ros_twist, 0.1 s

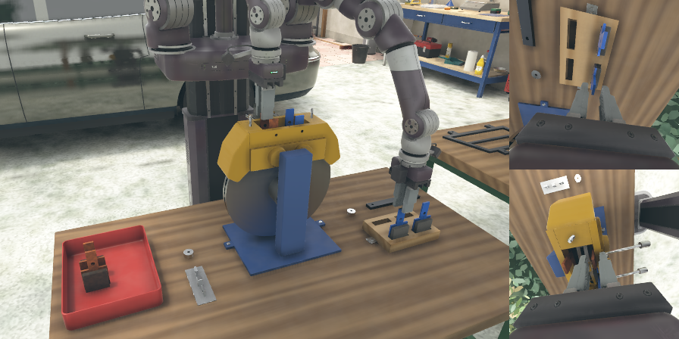R 347 -30 1058, 1 0 -100, -100 0 -1, 22. L 521 296 824, 1 0 -100, 100 1 1, 24. Base. Camera 1196 -398 1377, -82 33 -46, 37 93 1

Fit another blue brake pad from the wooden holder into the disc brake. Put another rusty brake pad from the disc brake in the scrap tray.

right_twist: {linear: {x: -0.001, y: -0.003, z: -0.006}, angular: {x: 0.00, y: 0.00, z: 0.00}}
right_gripper: {position: 0.022}
left_twist: {linear: {x: 0.002, y: -0.002, z: -0.054}, angular: {x: 0.00, y: 0.00, z: 0.00}}
left_gripper: {position: 0.024}
cmd_vel: {linear: {x: 0.000, y: 0.000}, angular: {z: 0.00}}
